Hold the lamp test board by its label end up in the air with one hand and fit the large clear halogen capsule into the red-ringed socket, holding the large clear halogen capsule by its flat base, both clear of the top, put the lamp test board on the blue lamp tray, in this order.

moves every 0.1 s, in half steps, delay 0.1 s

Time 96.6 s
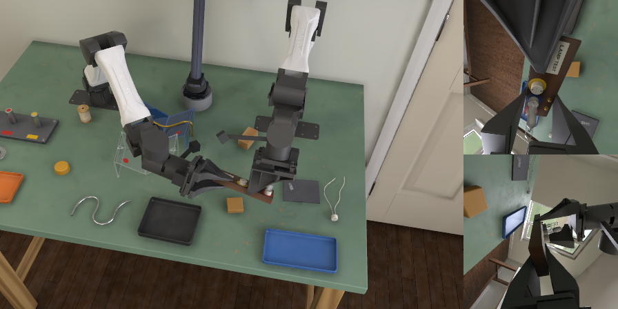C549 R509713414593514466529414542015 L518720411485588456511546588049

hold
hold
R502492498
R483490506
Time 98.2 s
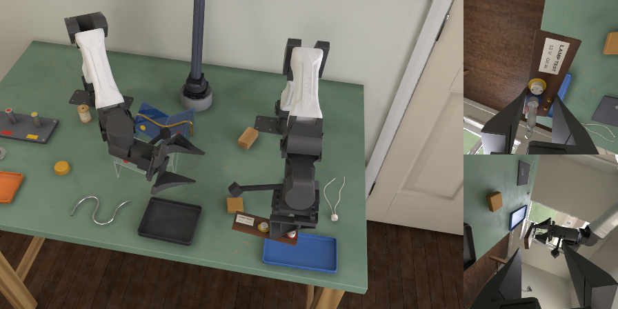C549 R490709421593513465528414542075 L532728385504597477513522597049

L543550509540502477500
L533536517531502483500
L523522519524502486500
L516512517
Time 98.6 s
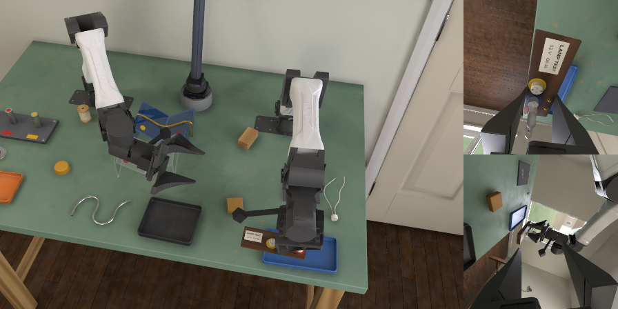C549 R490709421593513465528414542075 L538735382515599493515505599049

L511506514511502493500
hold
hold
L503502505
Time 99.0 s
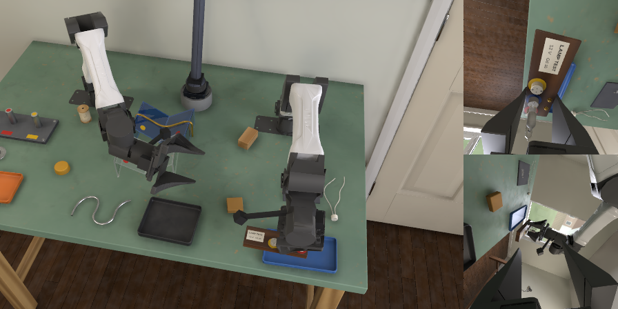C549 R490709421593513465528414542075 L539736384517598498515500599049

R500492502 L517506504502500498500
L543516507500498498500
L571526513497496497500
L589530515495494497500
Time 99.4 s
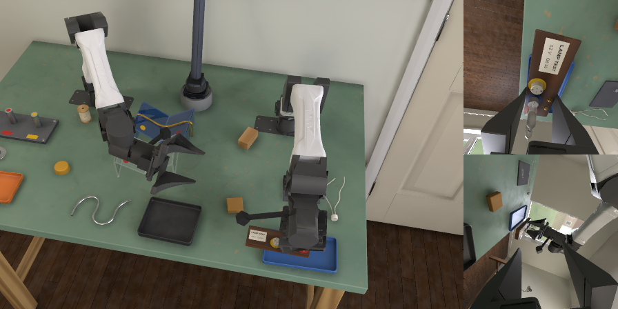C549 R490709421593513465528414542075 L542738385518598500513497599049

L586534509491496496500
L567540499
L543542492491502496500
L521538485
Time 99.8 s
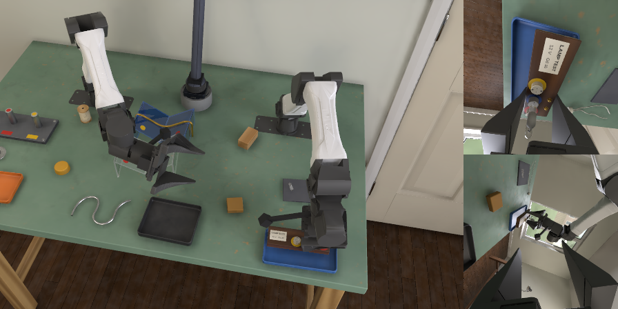C549 R490709421593513465528414542075 L554744390519598502509496600049

L509530484
L505522487
L504516489
hold
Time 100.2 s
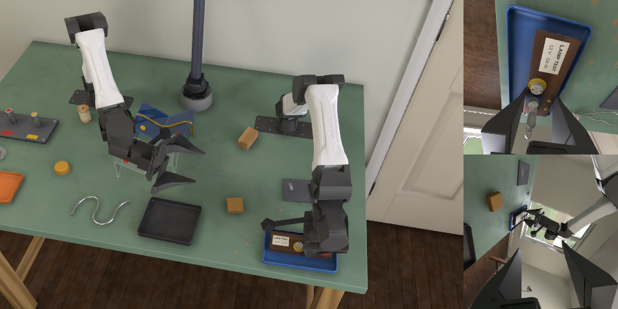C549 R490709421593513465528414543075 L556749389519598500510498599049

hold
hold
hold
L502504500500502500511
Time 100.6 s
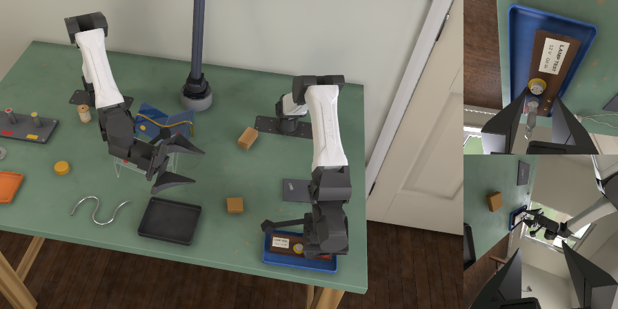C549 R490709421593513465528414543075 L556750388519598498510500599049

L500504502502502498500
hold
L500500502
L500482502
L497458505502498500500
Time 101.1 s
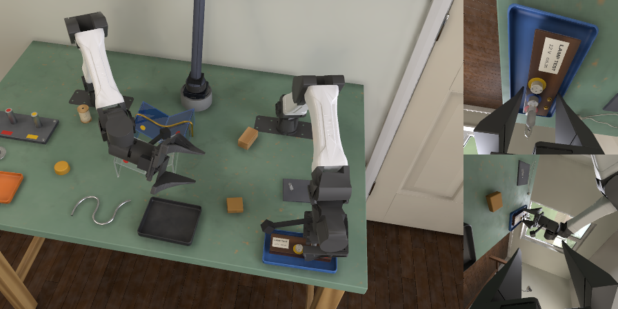C549 R490709421593513465528414543075 L555750388519598498511500599060

L494426510500498498500
L489404517496498499515
L489396531485498499500
L489404541477498499500
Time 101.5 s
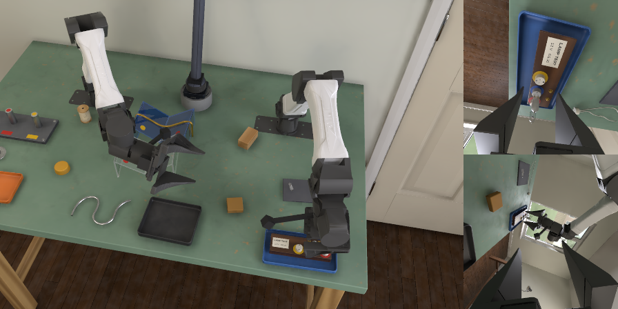C549 R490709421593513465528414543075 L555742387520598496511502599060

L491422541475498498500
L492442528475498498500
L494458510475498498500
L498470500479498499500
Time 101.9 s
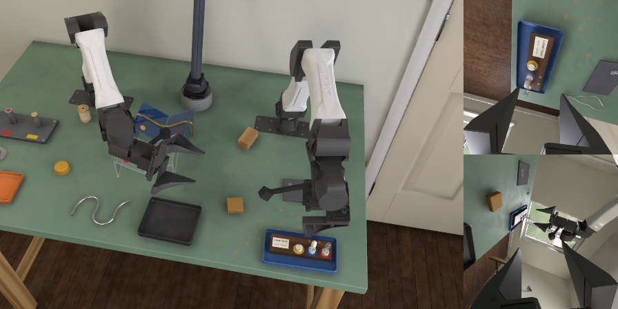C549 R490709421593513465528414543075 L553729395520597486511512599075

L501480496
hold
hold
hold
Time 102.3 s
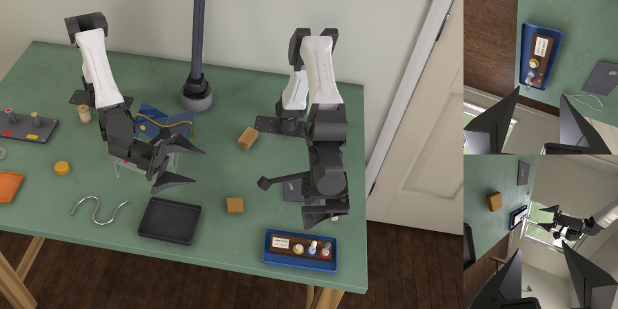C549 R490709421593513466528414543075 L552725396520596479511519598075

hold
hold
hold
hold
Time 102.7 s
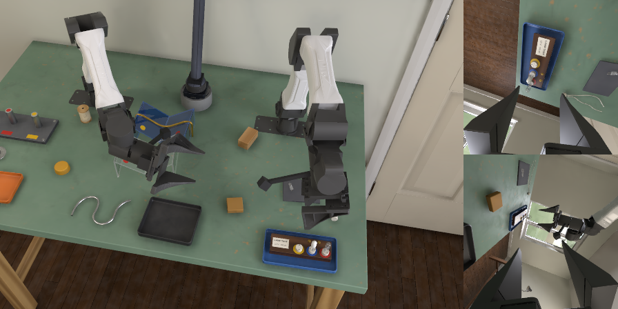C549 R490709421593513466528414543075 L552725395520596479511519598075

hold
hold
hold
hold
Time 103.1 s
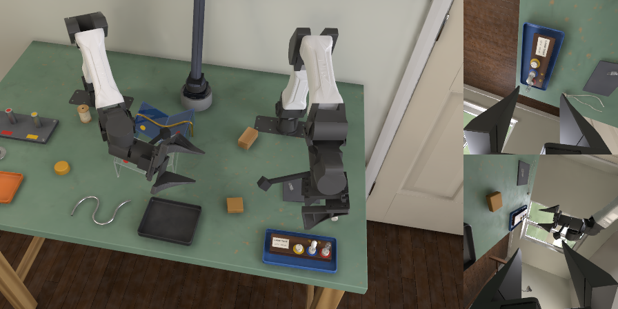C549 R490709421593513466528414543075 L552725395520596479511519598075

done
